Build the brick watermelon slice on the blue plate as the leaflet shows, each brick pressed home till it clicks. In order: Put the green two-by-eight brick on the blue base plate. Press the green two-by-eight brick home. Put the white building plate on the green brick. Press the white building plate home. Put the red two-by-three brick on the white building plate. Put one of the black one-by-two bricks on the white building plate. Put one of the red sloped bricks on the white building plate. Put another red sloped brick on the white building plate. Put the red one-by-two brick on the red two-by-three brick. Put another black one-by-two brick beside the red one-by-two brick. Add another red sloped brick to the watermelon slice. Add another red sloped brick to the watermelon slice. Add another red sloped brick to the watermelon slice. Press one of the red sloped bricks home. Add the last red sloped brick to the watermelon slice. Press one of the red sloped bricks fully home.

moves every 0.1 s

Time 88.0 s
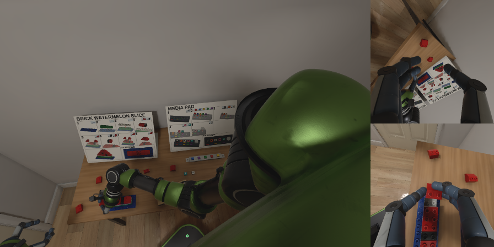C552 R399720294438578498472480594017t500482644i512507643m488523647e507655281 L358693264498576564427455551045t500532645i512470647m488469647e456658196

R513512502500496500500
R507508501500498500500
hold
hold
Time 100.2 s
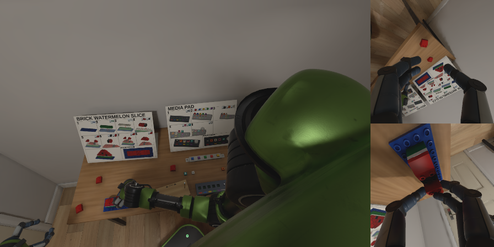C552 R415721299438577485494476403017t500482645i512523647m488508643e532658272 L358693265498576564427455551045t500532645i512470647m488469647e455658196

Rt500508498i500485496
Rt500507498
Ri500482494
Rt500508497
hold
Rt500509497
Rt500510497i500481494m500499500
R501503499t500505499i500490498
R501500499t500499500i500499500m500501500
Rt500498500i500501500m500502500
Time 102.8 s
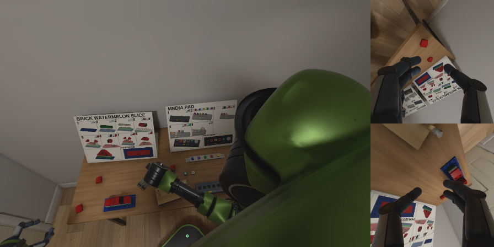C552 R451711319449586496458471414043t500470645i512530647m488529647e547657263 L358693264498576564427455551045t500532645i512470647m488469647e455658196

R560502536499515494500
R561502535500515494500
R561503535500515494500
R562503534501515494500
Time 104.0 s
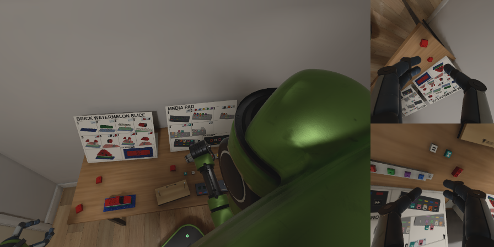C552 R512714352467592519417481447043t500470645i512530647m488529647e537655248 L358693264498576564427455551045t500532645i512470647m488469647e455658196

R566504527504515497500
R566504526504515497500
R567504525505515498500
R567504524505515498500
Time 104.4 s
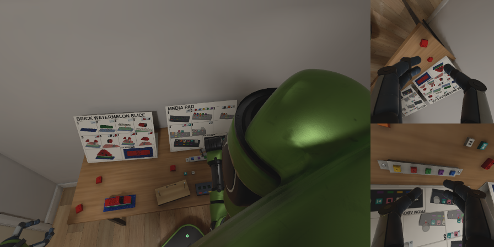C552 R534715361473592528409485461043t500470645i512530647m488529647e530656253 L358693264498576564427455551045t500532645i512470647m488469647e455658196

R568504522505515498500
R568504522505515498500
R569504521506515499500
R569504520506515499500
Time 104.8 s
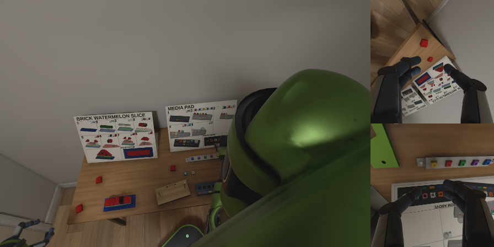C552 R556717369479590537404488476043t500470645i512530647m488529647e528658261 L358693264498576564427455551045t500532645i512470647m488469647e455658196

R569503519506515499500
R569503518506515500500
R570504517507515500500
R570504516507514501500
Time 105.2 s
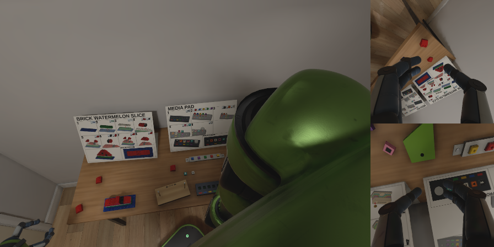C552 R579718375485587546401488491043t500470645i512530647m488529647e530658271 L358693264498576564427455551045t500532645i512470647m488469647e455658196

R570504515508514501500
R569504514508514502500
R569504513508514502500
R566505513508513502500
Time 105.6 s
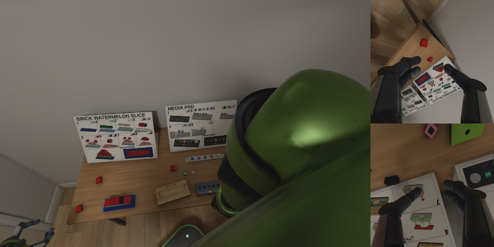C552 R601720380491583556401485506043t500470645i512530647m488529647e538658282 L358693264498576564427455551045t500532645i512470647m488469647e455658196

R562506511508512502500
R553508509508511502500
R544511507507510503500
R532512505506509502500
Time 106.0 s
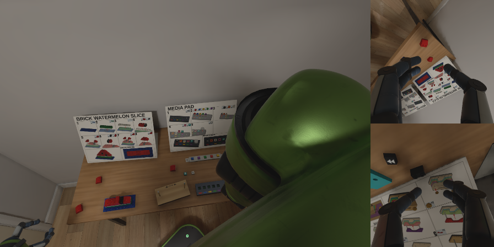C552 R620722384496577564403481517043t500470645i512530647m488529647e548655290 L358692264498577564427455551045t500532645i512470647m488469647e455658196

R519511502504506502500
R509507500502504501500
R503503499
hold
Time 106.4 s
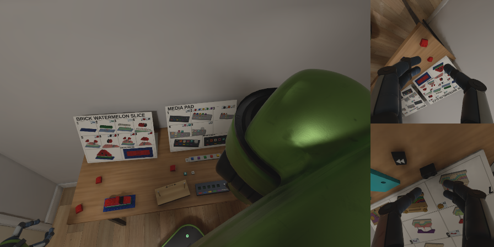C552 R625725385498575566405479521043t500470645i512530647m488529647e552654293 L358692264498577564427455551045t500532645i512470647m488469647e455658196

hold
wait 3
R499499498
hold
hold
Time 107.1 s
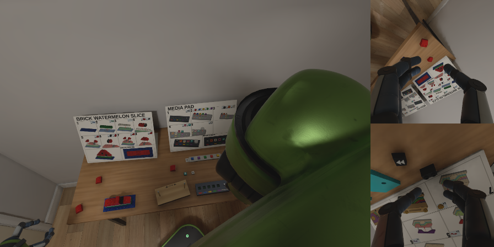C552 R625726385499575566405479522043t500470645i512530647m488529647e551654293 L358693264498577564427455551045t500532645i512470647m488469647e455658196

hold
R499501498t500499500i500499499
R499502497500499500500t500504500i500495499m500496500
R498507496500498500500t500502501i500498500m500498500
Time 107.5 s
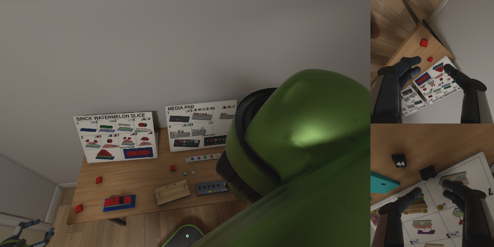C552 R625726385498575566405479521039t500471645i512528646m488528647e551654293 L358693264498577564427455551045t500532645i512470647m488469647e455658196

R498510495t500505499i500496499m500496499
R498514496501498500500t500500501i500500501m500499500
R499515497t500499500m500500501
R500514498i500501501m500501501
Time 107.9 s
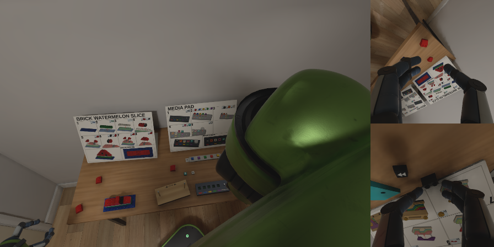C552 R624731384497574567404479519038t500472645i512527647m488527647e552654293 L358693264498577564427455551045t500532645i512470647m488469647e455658196

R500510498500499500500
R500506499
hold
hold
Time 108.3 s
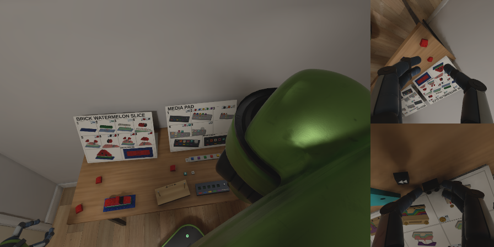C552 R624733384496575567404479518038t500472645i512527647m488527647e553653294 L358693264498577564427455551045t500532645i512470647m488469647e455658196

hold
Rt500504500i500494499m500495499
Rt500510500m500494499
Rt500507500i500494499
Rt500505500i500495500m500495500
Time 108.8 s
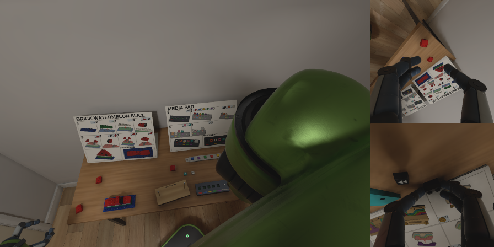C552 R624733384496575567404479518027t500478646i512523647m488522646e553653294 L358693264498577564427455551045t500532645i512470647m488469647e455658196

Rt500499500i500500501m500496500
Ri500500499m500496500
Rt500506498i500496498m500498499
Rt500515495i500489496m500493497
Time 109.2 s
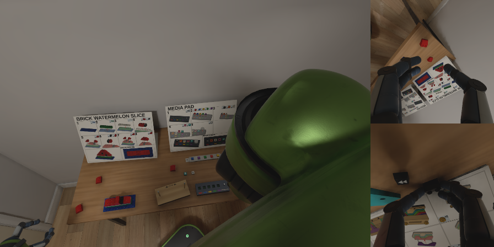C552 R624733384496575567404479518025t500479645i512523646m488518646e553653294 L358693264498577564427455551045t500532645i512470647m488469647e455658196

Rt500522491i500483495m500487495
Rt500521491i500481494m500487495
Ri500478493
Rt500515494i500473491
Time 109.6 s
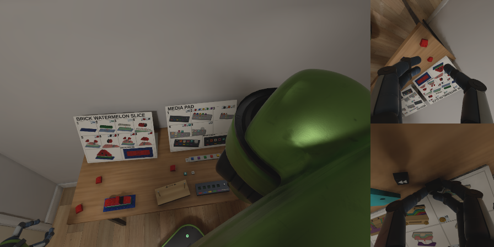C552 R624733384496575567404479518015t500485643i512526647m488507642e553653294 L358693264498577564427455551045t500532645i512470647m488469647e455658196

Rm500497499
Rt500514495i500474491m500498500
hold
Rt500513495i500476492m500499500
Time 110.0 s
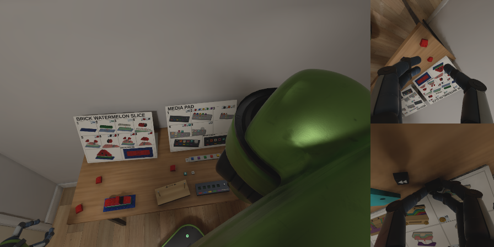C552 R624733384496575567404479518015t500484644i512525647m488507642e553653294 L358693264498577564427455551045t500532645i512470647m488469647e455658196

Ri500479493m500501500
R499496499t500511496i500481494
R497491499499499499500i500480493
R490482498498497498500t500510497i500478493
R481475497497494497500
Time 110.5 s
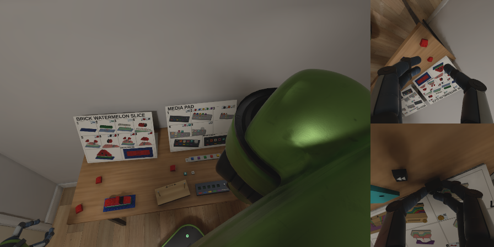C552 R623731384496575566404480518016t500484644i512525647m488508642e551654293 L358692264498577564427455551045t500532645i512470647m488469647e455658196

R466472495496492497500
R453474493494490497500t500510496i500480493m500501500
R441478491493489497500t500510497i500481494m500501501
R434482489493488496500t500509497m500502501
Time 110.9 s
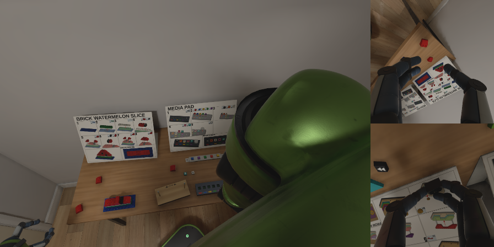C552 R610723382493580560402484509017t500483644i512525647m488508642e542657285 L358693264498577564427455551045t500532645i512470647m488469647e455658196

R431485488493487497500
R430487487493486497500i500482494
R430489486494486498500t500509497
R430491485494486498500
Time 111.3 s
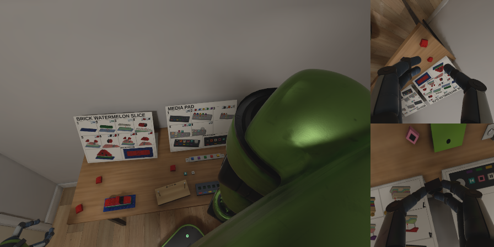C552 R587718378488585552401489495017t500483645i512524647m488510643e532658274 L358693264498577564427455551045t500532645i512470647m488469647e455658196

R431492483494486499500
R431492482494486500500
R431493481495486500500
R431493481495485500500
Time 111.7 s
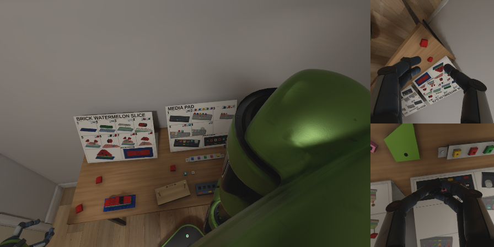C552 R563716372482588544402490481018t500483645i512524647m488510643e528658263 L358693264498577564427455551045t500532645i512470647m488469647e455658196

R432494480495485501500
R432493479495485501500
R432494478496485502500
R432494477496485502500
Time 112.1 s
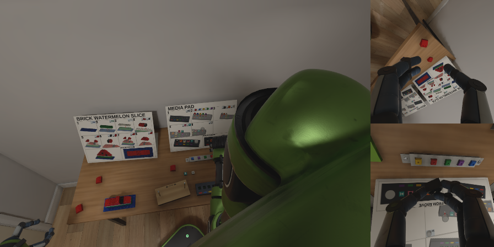C552 R540714366476590535407489465018t500483645i512524647m488510643e529657254 L358693264498577564427455551045t500532645i512470647m488469647e455658196

R433495476497485503500
R433495476497485503500
R433495475497485503500t500508498
R433495474497484503500
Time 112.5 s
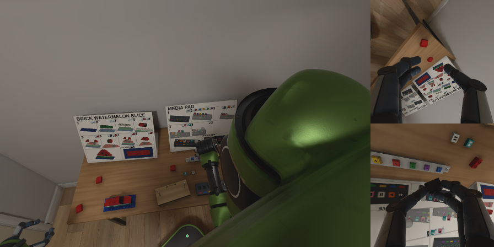C552 R518712358469591527414486451018t500482645i512524647m488510643e535655249 L358693265498577564427455551045t500532645i512470647m488469647e455658196

R434495473497484504500
R434495472498485504500t500509497
R434496471498485505500t500509497i500484495m500501501
R434496470499485505500m500502501
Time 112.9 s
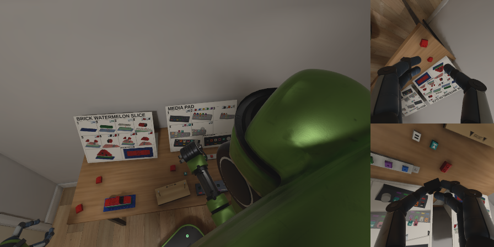C552 R496710349463591519424482437018t500481645i512523647m488510643e542655250 L358693264498577564427455551045t500532645i512470647m488469647e455658196

R434496470499485505500t500508497i500485495
R435496469499485505500
R435497468499485506500
R435497467499485506500
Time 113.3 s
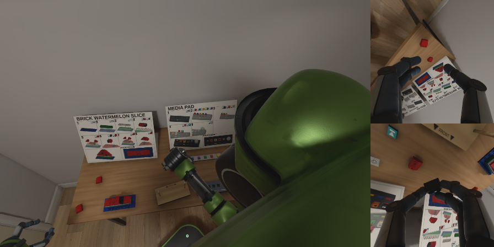C552 R474709339456589512437478426019t500481645i512523647m488511644e546656256 L358693264498577564427455551045t500532645i512470647m488469647e455658196

R436497466500485506500t500509497i500484495m500499500
R436497466501485506500t500510497
R437498465501485507500t500511496i500483494m500498499
R437499464501485507500
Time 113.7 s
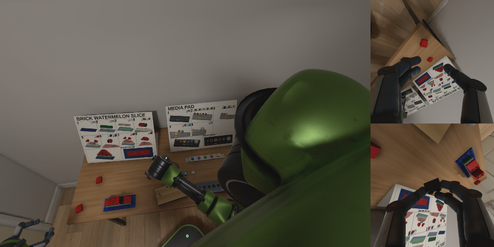C552 R453708327449586505451476416019t500481645i512523647m488511644e545657263 L358693264498577564427455551045t500532645i512470647m488469647e455658196

R437499462501485507500t500510497
R438500461502485507500
R440502460502485507500
R442504460503485508500
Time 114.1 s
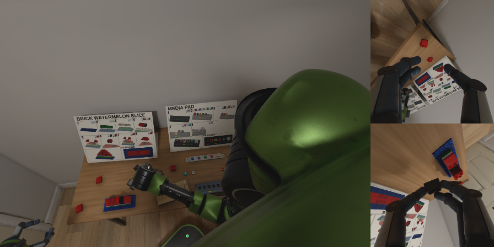C552 R432708315443582498468475409018t500481645i512523647m488510643e539658269 L358693264498577564427455551045t500532645i512470647m488469647e455658196

R446506461503486508500
R452509463503486508500
R460513468503487507500
R469517473503488506500
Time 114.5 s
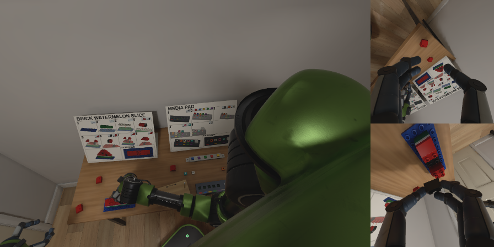C552 R416711302438578491485477404018t500481645i512523647m488510643e532658272 L358693264498577564427455551045t500532645i512470647m488469647e456658196

R480519481502491505500
R489518487502493504500
R496514493501496503500
R499509497
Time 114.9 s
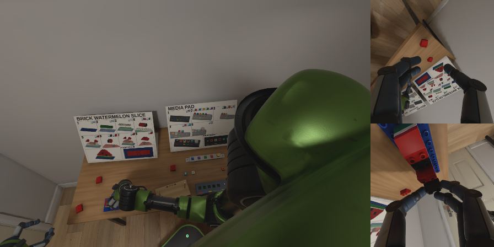C552 R410717297435575488495479402018t500481645i512523647m488510643e530658273 L358693264498576564427455551045t500532645i512470647m488469647e456658196

R501505499500499501500
hold
hold
hold
hold
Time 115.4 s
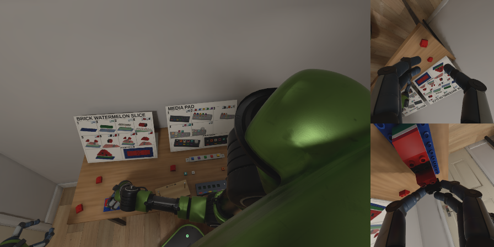C552 R410718297435575487496479402018t500481645i512523647m488510643e530658273 L358693264498576564427455551045t500532645i512470647m488469647e456658196

hold
R502499500
R502499501
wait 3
R504501501499501500500
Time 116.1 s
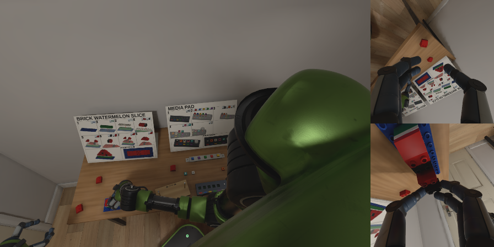C552 R410718297435575487496479402018t500481645i512523647m488510643e530658273 L358693264498576564427455551045t500532645i512470647m488469647e456658196

R507502503498502500500
R507502503498502500500
R504502502
hold
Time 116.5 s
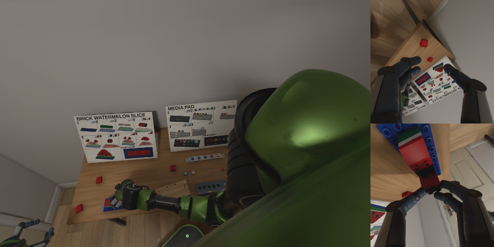C552 R412719298435574487494477403018t500481645i512523647m488510643e531658272 L358693264498576564427455551045t500532645i512470647m488469647e456658196

R501502500
R501502500
R501502500
R501503500
